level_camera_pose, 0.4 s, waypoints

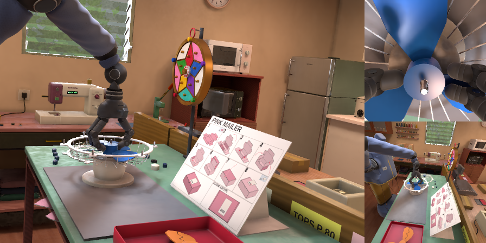R -221 349 1386, 0 100 0, -80 0 -60, 51, tips 0 -37 162, 15 36 163, -15 37 163. Base. Camera 1333, 2 16 99, 99 -10 0
R445587596500600500420500440051t500500500i500500500m500500500 B500500500

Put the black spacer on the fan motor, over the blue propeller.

R445571597500600500420500440053
